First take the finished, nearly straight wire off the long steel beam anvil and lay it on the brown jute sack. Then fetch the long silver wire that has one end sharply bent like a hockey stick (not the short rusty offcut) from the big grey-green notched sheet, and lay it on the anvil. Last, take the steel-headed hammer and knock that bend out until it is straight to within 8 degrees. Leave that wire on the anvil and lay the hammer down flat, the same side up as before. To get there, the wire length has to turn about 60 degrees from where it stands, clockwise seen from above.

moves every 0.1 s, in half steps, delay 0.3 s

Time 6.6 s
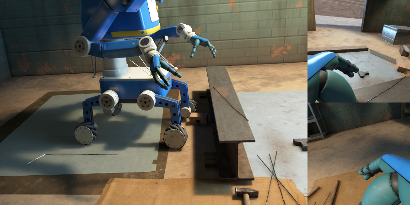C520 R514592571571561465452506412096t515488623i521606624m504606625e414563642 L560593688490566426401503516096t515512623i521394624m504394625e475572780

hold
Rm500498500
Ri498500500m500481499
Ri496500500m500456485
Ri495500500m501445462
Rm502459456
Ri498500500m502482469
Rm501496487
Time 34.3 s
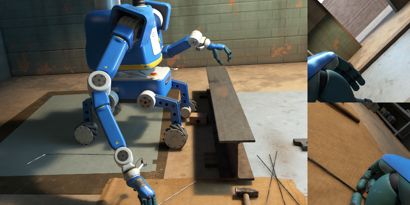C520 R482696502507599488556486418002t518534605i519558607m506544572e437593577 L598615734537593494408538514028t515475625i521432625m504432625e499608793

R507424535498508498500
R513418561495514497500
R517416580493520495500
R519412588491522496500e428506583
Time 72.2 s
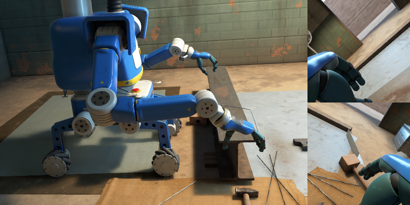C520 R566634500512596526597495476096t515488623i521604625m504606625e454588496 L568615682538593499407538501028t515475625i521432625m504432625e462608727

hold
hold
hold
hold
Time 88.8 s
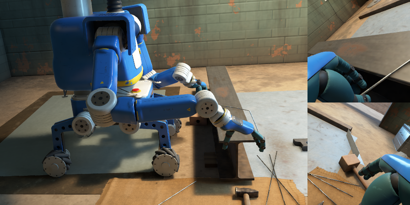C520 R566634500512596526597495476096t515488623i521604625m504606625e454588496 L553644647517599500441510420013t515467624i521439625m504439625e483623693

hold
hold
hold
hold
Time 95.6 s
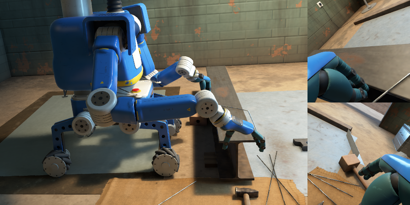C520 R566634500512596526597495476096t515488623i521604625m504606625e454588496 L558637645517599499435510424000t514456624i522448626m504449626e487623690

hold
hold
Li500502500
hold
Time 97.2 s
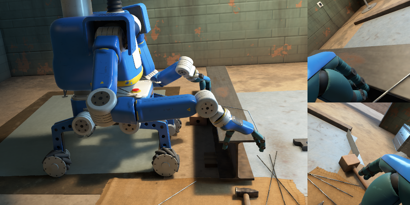C520 R566634500512596526597495476096t515488623i521604625m504606625e454588496 L558637645517599499435510424000t514457622i522449626m504450625e487623690

hold
hold
hold
Lt500499500
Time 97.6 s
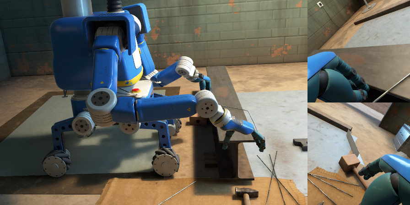C520 R566634500512596526597495476096t515488623i521604625m504606625e454588496 L558637645517599499435510424000t514457622i522449626m504450625e487623690

hold
hold
hold
hold
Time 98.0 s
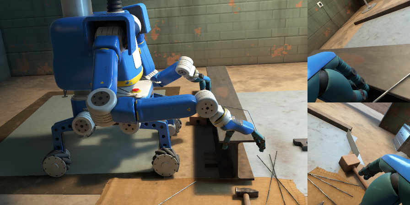C520 R566634500512596526597495476096t515488623i521604625m504606625e454588496 L558637645517599499435510424000t514457623i522449626m504450625e487623690

hold
hold
hold
hold
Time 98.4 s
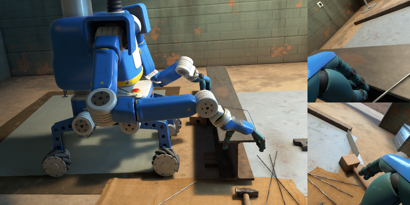C520 R566634500512596526597495476096t515488623i521604625m504606625e454588496 L558637645517599499435510424000t514457623i522449626m504450625e487623690

hold
hold
hold
hold
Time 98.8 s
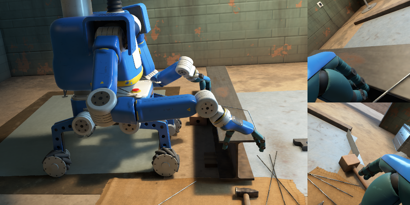C520 R566634500512596526597495476096t515488623i521604625m504606625e454588496 L558637645517599499435510424000t514457623i522449626m504450625e487623690

Lm500501500
hold
Lt500501500i500498501
Lt500510502i501485503m501507492
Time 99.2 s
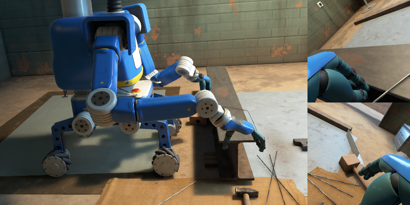C520 R566634500512596526597495476096t515488623i521604625m504606625e454588496 L558637645517599499435510424000t514457623i522449626m504450625e487623690

Lt498532504i500469503m501512475
Lt498540503i496458499m502509459
Lt500540499i497460496m501501462
Lt502527497i495476496
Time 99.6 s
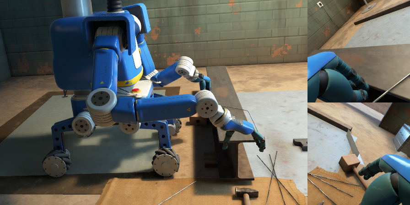C520 R566634500512596526597495476096t515488623i521604625m504606625e454588496 L558637645517599499435510424000t515459623i523444627m504451624e487623690

Lt502518496i496485496
Lm500498497
Lm500498497
L500502500t500497501i499505501
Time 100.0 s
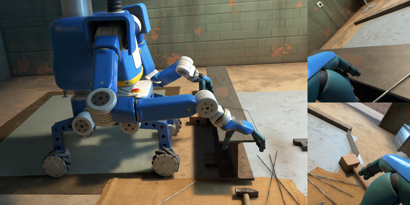C520 R566634500512596526597495476096t515488623i521604625m504606625e454588496 L558637645517599499435510424058t514504625i519402626m506459579e487623690

L510502490t500489501i499513501
L520504476502502500500t500489501i499512500
L532506465504504499500t501488500i500507498
L537508458504506501500t501490496i500508488
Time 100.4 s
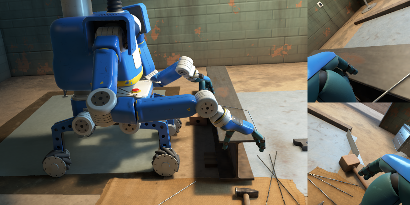C520 R566634500512596526597495476096t515488623i521604625m504606625e454588496 L558637645517599499435510424070t515512623i516398625m506457575e487623690

L540506456504506501500t500489489i500512482e551486468
L539506456504504501500t501488484i501510485e553484470
L535506461504504499500t500490486i501510492
L530506466502504502500t501488492i501510499
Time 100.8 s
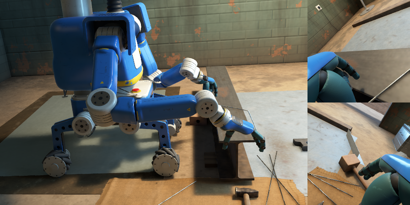C520 R566634500512596526597495476096t515488623i521604625m504606625e454588496 L563638639517599501434512426047t515497624i515413623m506457574e492622685

L521504480t501490497i502512500
L509502492500502500500t501488499i501508500
L500502500i501506500
hold
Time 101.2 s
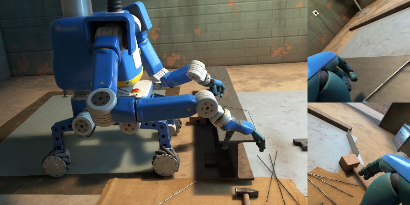C520 R566634500511596526597495476096t515488623i521604625m504606625e454588496 L570639632516599504432514428025t516482607i517428608m506457574e501620679

Li500501500
Lt500502499i501505498m500500499
Lt501499500i500501500m500499500
Lt500498499i500504499m500500499
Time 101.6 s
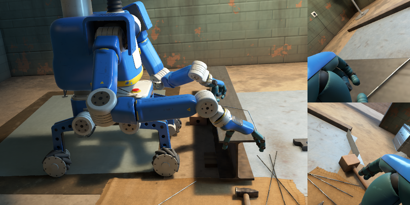C520 R566634500512596526597495476096t515488623i521604625m504606625e454588496 L572639630516599504431514429009t517470607i518437608m506457574e502619678

Lt500499500i499499500m500500501
Lt500499500i500499500
hold
hold
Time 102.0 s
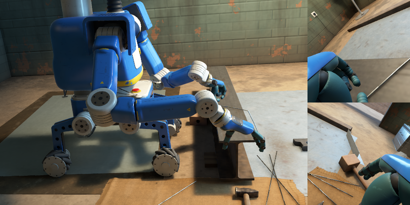C520 R566634500512596526597495476096t515488623i521604625m504606625e454588496 L572639630516599504431514429007t518469606i518439608m506456574e502619678

hold
L500508500
L500516500
L500522500
